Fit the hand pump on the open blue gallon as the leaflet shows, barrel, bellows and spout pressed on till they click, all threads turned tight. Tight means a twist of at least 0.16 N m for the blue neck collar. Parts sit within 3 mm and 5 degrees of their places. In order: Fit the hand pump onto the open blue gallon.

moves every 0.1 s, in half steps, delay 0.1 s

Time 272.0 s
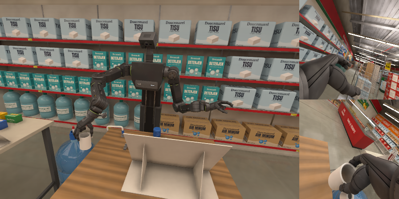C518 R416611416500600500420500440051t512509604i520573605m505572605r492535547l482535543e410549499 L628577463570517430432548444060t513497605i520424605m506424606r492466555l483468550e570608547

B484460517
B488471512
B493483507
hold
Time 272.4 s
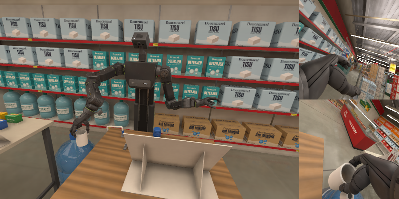C518 R408611423500600500423500436051t512509604i520573605m505572605r492535547l482535543e398549506 L617576479573516433435548441060t513497605i520424605m506424606r492466555l483468550e554608562

hold
hold
hold
hold
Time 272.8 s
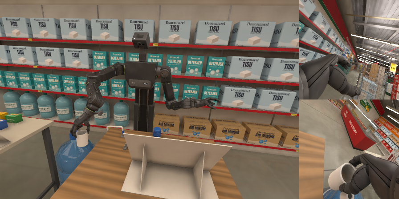C518 R409611422500600500423500436051t512509604i520573605m505572605r492535547l482535543e398549506 L619578478573517434435548441060t513497605i520424605m506424606r492466555l483468550e554608563

hold
hold
hold
hold
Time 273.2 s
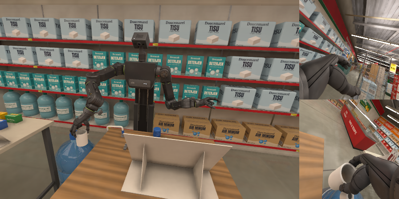C518 R409611422500600500423500436051t512509604i520573605m505572605r492535547l482535543e397549506 L618577479573517434435548441060t513497605i520424605m506424606r492466555l483468550e554608563

hold
hold
R492496511500494500500
R485494520500484500500
R468490536500468500500
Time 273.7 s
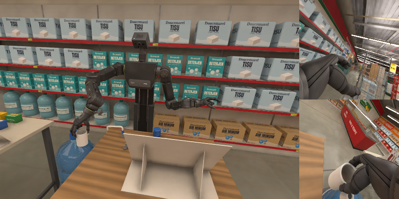C518 R409611422500600500424500435051t512509604i520573605m505572605r492535547l482535543e397549506 L619577479573517434435548441060t513497605i520424605m506424606r492466555l483468550e554608563

R456488550500456498500
R444484563500444498500
R441482570500438498500
R439480574500436498500
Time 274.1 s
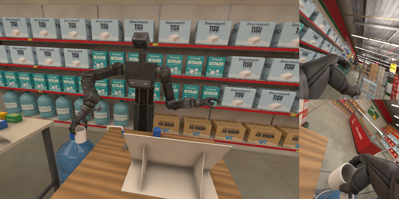C518 R402609430500600500442500418051t512509604i520573605m504572605r492535547l482535543e379546517 L619577479573517434435548441060t513497605i520424605m506424606r492466555l483468550e554608563

R439480574500434498500e409474594
R439480574500434498500e422474592
R439482574500434498500e432472591
R439482574500434498500
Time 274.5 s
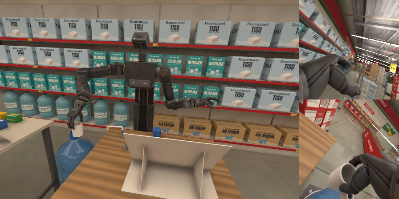C518 R392607442500600501475501403051t512509604i520573605m504572605r492535547l482535543e365542533 L618577479573517434435548441060t513497605i520424605m506424606r492466555l483468550e554608563

R439482572500434498500
R444484567500440498500
R449484561500444498500i497474495m501478495r500501499
R451484558500450498500
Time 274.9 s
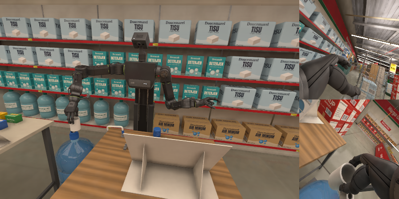C518 R384605451500600501506501400050t512509604i520573605m504572605r492535547l482535543e359540543 L618577479573517434435548441060t513497605i520424605m506424606r492466555l483468550e554608563

R451486556500452498500
R451492558500448498500
R451500558500444500500
R459510549500440498500
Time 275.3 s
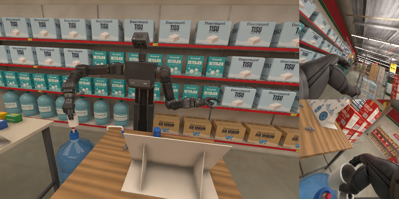C518 R376603460501600502534502406051t512509604i520573605m506572605r492536547l482535543e356540552 L618577479573517434435548441060t513497605i520424605m506424606r492466555l483468550e554608563

R468520538500440498500
R482522524500450498500
R492520513500464500500
R497512506500478500500
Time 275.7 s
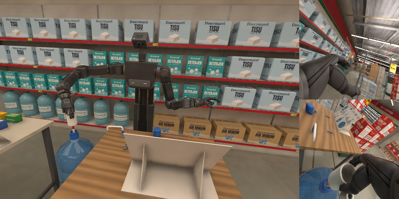C518 R370606467501600502564501423051t512509604i520573605m506572605r492536547l482535543e356543554 L618577479573517434435548441060t513497605i520424605m506424606r492466555l483468550e554608562

hold
hold
hold
R502498502
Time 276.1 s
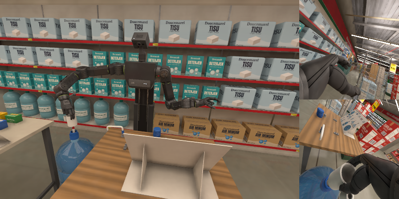C518 R369607468500600502569501428051t512509604i520573605m506572605r492536547l482535543e356543553 L618577479573517434435548441060t513497605i520424605m506424606r492466555l483468550e554608563

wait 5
R504510501
R504526501
R506546501498502502500
R504558501
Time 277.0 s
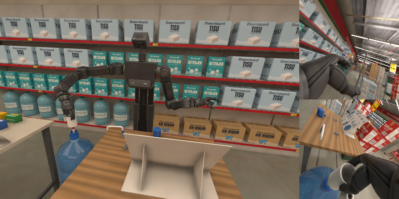C518 R370609468501600503569501428051t512509604i520573605m506572605r492536547l482535543e356544552 L618577479573517434435548441060t513497605i520424605m506424606r492466555l483468550e554608563

R504554503e506514487
R504540503e506510489
R502526500
R502520502
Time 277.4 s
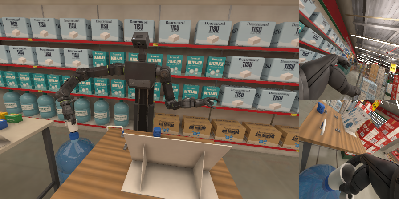C518 R370618467500600502568501427051t512509604i520573605m506572605r492536547l482535543e357547550 L618577479573517434435548441060t513497605i520424605m506424606r492466555l483468550e554608563

R502518502
R502516502500500502500
R502512502
hold
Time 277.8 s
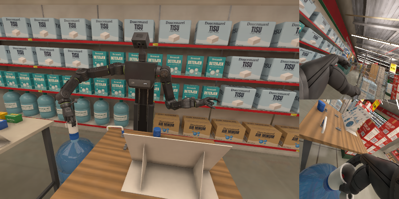C518 R370621467500600502568501427051t512509604i520573605m506572605r492536547l482535543e358548550 L618577479573517434435548441060t513497605i520424605m506424606r492466555l483468550e554608563

hold
hold
R502502502
R502506500
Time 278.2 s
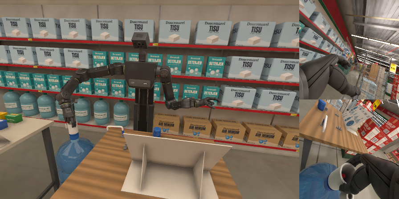C518 R370622467499600502568502427051t512509604i520573605m506572605r492536547l482535543e358548550 L618577479573517434435548441060t513497605i520424605m506424606r492466555l483468550e554608563

R502512500
R500514502
R500518502
R500522502
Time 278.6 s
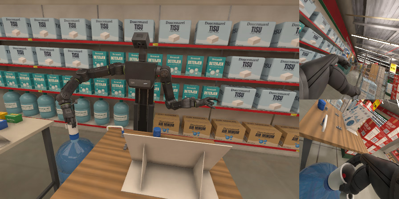C518 R370623467499600501568502427051t512509604i520573605m506572605r492536547l482535543e358549549 L618577479573517434435548441060t513497605i520424605m506424606r492466555l483468550e554608563

R502522502
R502526502
R502530502
R500534502i498475496m499478494
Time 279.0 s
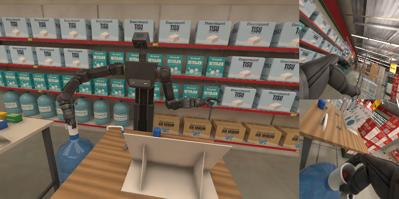C518 R370625467499600501568502427051t511509604i520572605m506572605r492536547l482535543e359550548 L619577479573517433435547441060t513497605i520424605m506424606r492466555l483468550e554608562

hold
hold
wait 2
R498518502
R498512502
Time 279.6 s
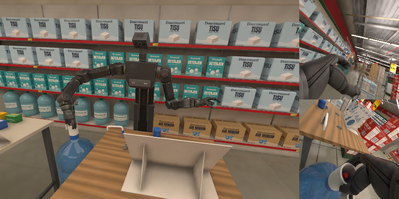C518 R370625467499600501568501427051t511508604i520571605m505571604r492536547l482535543e359551548 L619577480573517433435547441060t513497605i520424605m506424606r492466555l483468550e554608562

R498504502
R500496502
R500492502
R500490502
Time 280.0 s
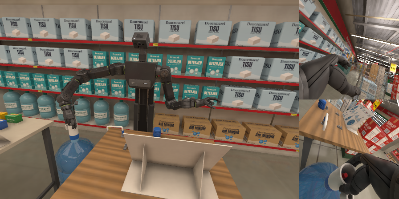C518 R370625467499600501568502427051t512508604i520571605m505571604r492536547l482535543e359550549 L619577479573517434435548441060t513497605i520424605m506424606r492466555l483468550e554608562

hold
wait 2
Rt503536491i498481498m500483497
R500496500t501513499i499494500m500494499
Rt500499500i500501500m500501500
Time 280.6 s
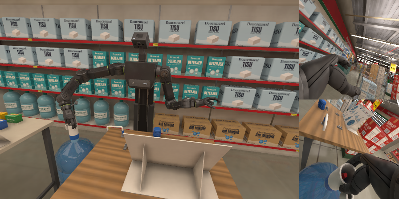C518 R370625467499600501568502427052t512508604i520573605m506572605r492536547l482535543e358550549 L618577479573517434435548441060t513497605i520424605m506424606r492466555l483468550e554608563

Rt500499500i500501500
R500484502t500499500i500502500m500501500
R504468503t500499500i500502500m500502500
R516442504498494502500t500495499i500505500m500505500r500499501l500500501
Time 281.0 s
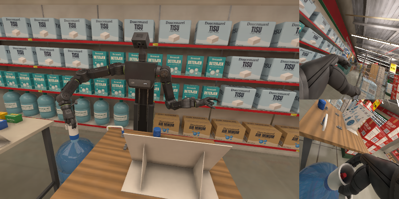C518 R370623467499600501568502427056t512506604i520575605m505574605r492536547l482535543e359550549 L618577479573517434435548441060t513497605i520424605m506424606r492466555l483468550e554608563

R536422505495486505500t500489499i500510500m500511500l500499503
R572424506493482507500t501487500i500513499m500514500r500498505e489466519
R606442509491480507500t501488499m500511500r500499504l501498504e493468509
R632466511491480507500i499504499l501499503
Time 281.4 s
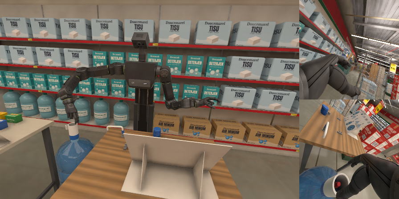C518 R377612468496600498573502432081t512493604i521587605m506586605r492534550l481534546e357545552 L618577479573517434435548441060t513497605i520424605m506424606r492466555l483468550e554608563

R646482513491480507500r500500502l500500502
R652492512491480507500t500499500l500500501
R654496512491480505500r500500502l500500501
R656498513489480504500l500500501e520502448
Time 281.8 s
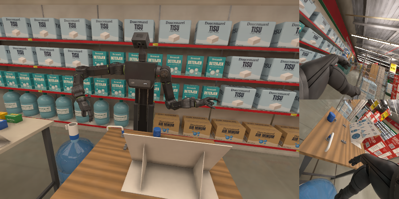C518 R399610469492599493580502440081t513489603i520589604m506589605r492534553l482533548e357543551 L618577479573517434435548441060t513497605i520424605m506424606r492466555l483468550e554608563

R656498513489480504500r500500502e525502439
R656498513489480504500r500500502l500500501
R654498514490480503500
R654498514490480503500
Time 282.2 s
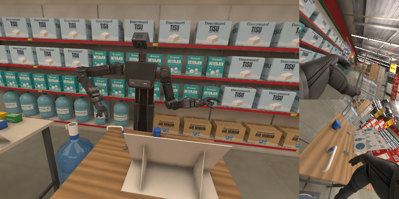C518 R427610470490598486587502450081t513489603i520589604m506589605r492534555l482533550e362544539 L618577479573517434435548441060t513497605i520424605m506424606r492466555l483468550e554608562

R654498514490480503500
R654498514490480503500l501500500
R652498512490480503500e575526414
R652496512490480503500
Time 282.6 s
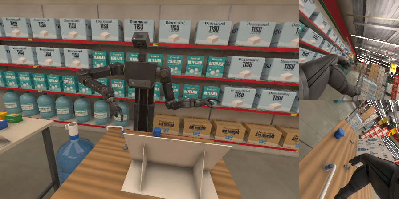C518 R449609472490597480591501459081t513489603i520589604m506589605r492534555l482533550e369547529 L618577479573517434435548441060t513497605i520424605m506424606r492466555l483468550e554608562

R652498514490480503500
R652498514488480502500
R652498514488480502500
R652498514488480502500
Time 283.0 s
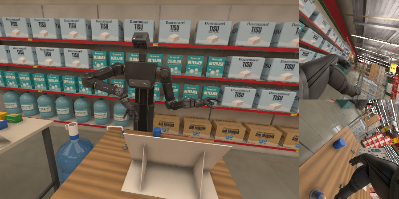C518 R473609473490596473595501469081t513489603i520589604m506589605r492534555l482533550e383552515 L619577479573517434435548441060t513497605i520424605m506424606r492466555l483468550e554608562

R652498512488480502500e624520441
R652498512488482500500e629516450
R650500514488482500500
R644510513488480500500
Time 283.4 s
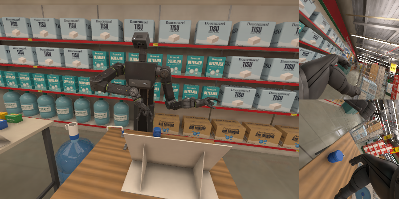C518 R498609475492594467598501479081t513489603i520589604m506589605r492534555l482533550e403556505 L619577479573517434435548441060t513497605i520424605m506424606r492466555l483468550e554608562

R631524513488480500500
R598536510488482500500
R560542507490484499500
R525532506
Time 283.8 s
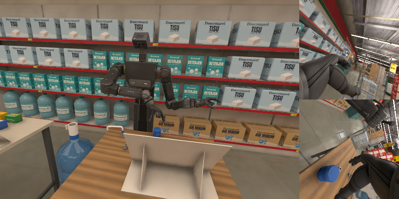C518 R519614476495591460600501491081t513489603i520589604m506589605r492534555l482533550e424560502 L619577479573517434435547441060t513497605i520424605m506424606r492466555l483468550e554608563

R508518503
R500506502498498500500
hold
hold
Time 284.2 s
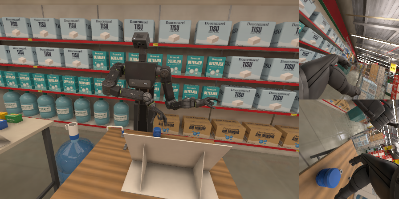C518 R520616476497591458600500493081t513489603i520589604m506589605r492534555l482533550e426562502 L619577479573517434435548441060t513497605i520424605m506424606r492466555l483468550e554608563

hold
hold
R496500501
hold
R496500501
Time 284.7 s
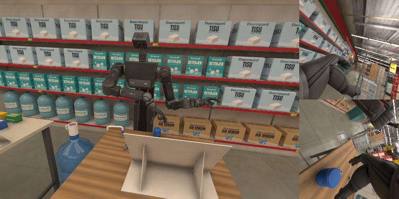C518 R520616476497591458600500493081t513489603i520589604m506589605r492534555l482533550e426562502 L619577479573517434435548441060t513497605i520424605m506424606r492466555l483468550e554608563

hold
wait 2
R495516503t500505501i500493501m500495500
R493534503
R492546501i500493501m500495500
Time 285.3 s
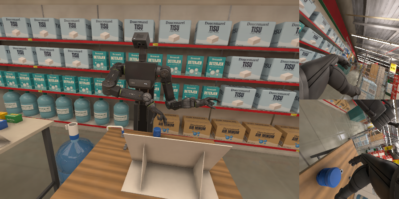C518 R520618476497591458600500493081t513492604i520585605m506587605r492534555l482533550e425562503 L619577479573517434435548441060t513497605i520424605m506424606r492466555l483468550e554608563

R492548501t500507500i500495500m500495500
R494546501i500495500m500495500
R494540501t500506500m500495500
R496532501t500506500i500496500m500495500e503512507
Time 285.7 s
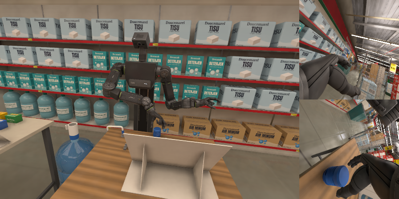C518 R519626476497591458600500493067t513499604i519578605m505581605r492534555l482533550e425566504 L619577479573517434435548441060t513497605i520424605m506424606r492466555l483468550e554608563

R496522501t500507500i500496500m500495500e504508503
R498514502t500506500i500496500m500495500e502504502
Rt500506500i500496500m500495500e502502500
R497502504t500505500i500495500m500495500
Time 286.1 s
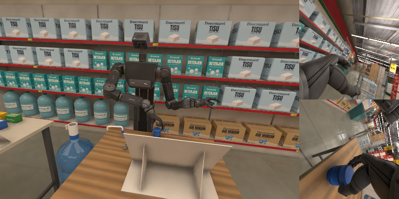C518 R519629476497591458600500493056t513506604i519573605m505575605r492534555l482533550e426568505 L619577479573517434435548441060t513497605i520424605m506424606r492466555l483468550e554608563

Rt500505500m500495500
Rt499500500i500501500m500495500
Rt500509500i500496500
Rt502527496i499488499m500489498r500500498l500500498
Rt504543487i499479497m499482495
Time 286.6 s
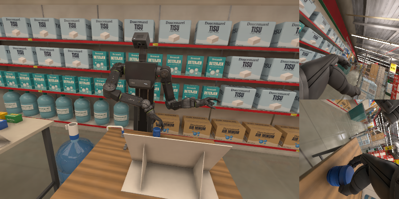C518 R518630476497591458600500493051t512508604i520571605m505571605r492534555l482533550e426568505 L619577479573517434435548441060t513497605i520424605m506424606r492466555l483468550e554608563

Rt505544484i499478496m499479493r500500497
Rt505544483i498476495m499476493l500500498
Rm500476493r500500498
R500496502r500500498l501500498
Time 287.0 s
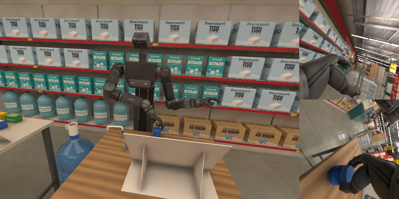C518 R518630476497591458600500493048t513511604i520571605m504571605r492534552l482533547e426568505 L619577479573517434435548441060t513497605i520424605m506424606r492466555l483468550e554608563

R500490502r500500498l501501498
R500478502
R498462502t503544483r500500498l500500498
R498450502
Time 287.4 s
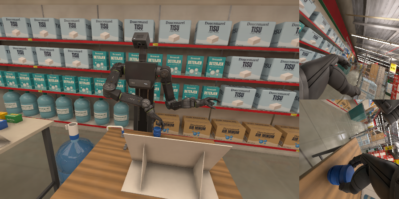C518 R519628476497591458600500493048t514511605i520571605m505571605r492534550l483534545e426568505 L619577479573517434435548441060t513497605i520424605m506424606r492466555l483468550e554608563

R498450502
R500458502r500501498l500501499
R500472502
hold
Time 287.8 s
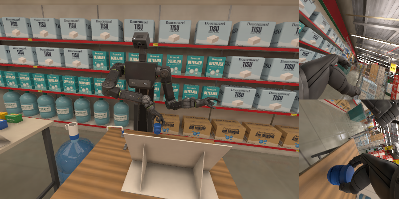C518 R518621476497591458600500493048t513511605i520570605m505571605r492534548l482534544e424564503 L619577479573517434435548441060t513497605i520424605m506424606r492466555l483468550e554608563

hold
Rr499501499
hold
hold
R486488498
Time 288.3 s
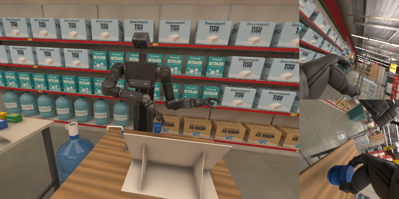C518 R518620476497591458600500493048t513511605i520570605m505571605r491535547l482535543e424563503 L619577479573517434435548441060t513497605i520424605m506424606r492466555l483468550e554608563

R471476490
R445456478
R418438468
R398428463e407432499
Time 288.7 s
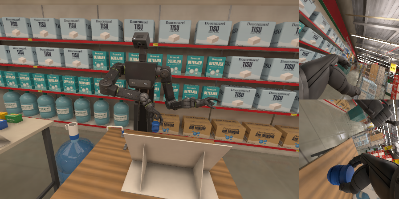C518 R512614473497591458600500493048t513511605i520570605m505571605r491535547l482535543e417558502 L619577479573517434435548441060t513497605i520424605m506424606r492466555l483468550e554608563

R384428463e400424506
R376432464
R369440467500500502500
R363448472
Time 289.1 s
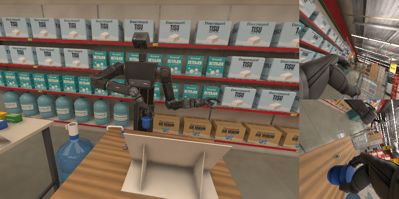C518 R493603466497591458600500493048t513511605i520570605m505571605r491535547l482535543e400547504 L619577479573517433435548441060t513497605i520424605m506424606r492466555l483468550e554608563

R358458475
R353470481
R353478485
R350486488e409470572
